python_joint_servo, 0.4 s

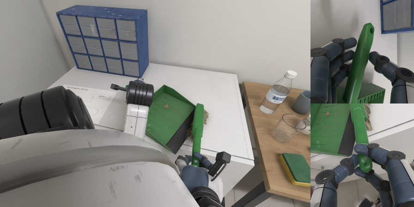R joints 69 3 88 129 8 87 -6, 377 193 852, 51 62 -59, 59 -76 -29, 16, tips 0 -12 146, 23 -3 140, 0 22 147, -23 -8 141. L joints 17 -6 -139 141 -28 87 -9, 376 571 840, 25 76 -59, 58 37 72, 21, tips 0 19 144, 23 -18 146, 0 -19 146, -23 -11 145. Torso joints 130. Camera 182 71 1272, 36 63 -69, 86 -50 0
right.servo_j([1.202, 0.045, 1.530, 2.247, 0.140, 1.513, -0.100])
right.gripper.move(0.016)
right.move_thumb(0.000, -0.012, 0.146)
right.move_index(0.023, -0.003, 0.140)
right.move_middle(0.000, 0.022, 0.147)
right.move_ring(-0.023, -0.008, 0.141)
left.servo_j([0.301, -0.109, -2.434, 2.453, -0.492, 1.512, -0.162])
left.gripper.move(0.021)
left.move_thumb(0.000, 0.019, 0.144)
left.move_index(0.023, -0.018, 0.146)
left.move_middle(0.000, -0.019, 0.146)
left.move_ring(-0.023, -0.011, 0.145)
torso.move(0.130)

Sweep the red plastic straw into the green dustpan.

right.servo_j([1.159, -0.116, 1.470, 2.149, 0.035, 1.563, -0.059])
right.gripper.move(0.001)
right.move_thumb(0.000, 0.006, 0.137)
right.move_index(0.023, 0.005, 0.145)
right.move_middle(0.000, -0.008, 0.135)
right.move_ring(-0.023, -0.011, 0.139)
left.servo_j([0.299, -0.110, -2.433, 2.452, -0.489, 1.509, -0.161])
left.gripper.move(0.006)
left.move_thumb(0.000, 0.014, 0.141)
left.move_index(0.023, -0.015, 0.146)
left.move_middle(0.000, -0.016, 0.144)
left.move_ring(-0.023, -0.008, 0.144)
